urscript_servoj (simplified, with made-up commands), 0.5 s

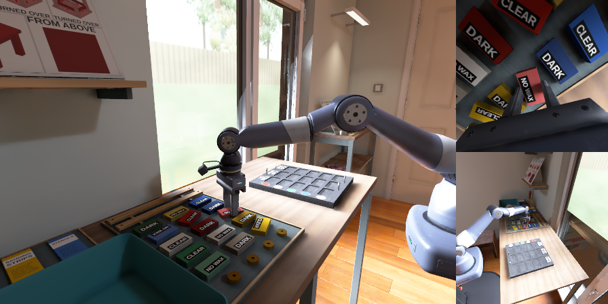R joints -23 71 28 0 82 -34, 669 263 28, 0 -1 -100, 84 -54 1, 39. Torso joints 427. Base. Camera 313 886 395, 49 -84 -24, -87 -50 -1
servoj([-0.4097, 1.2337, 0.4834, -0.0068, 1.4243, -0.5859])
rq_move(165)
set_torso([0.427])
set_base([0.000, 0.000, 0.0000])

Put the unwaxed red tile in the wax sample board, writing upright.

servoj([-0.3700, 1.1421, 0.5445, -0.0076, 1.4549, -0.6681])
rq_move(186)
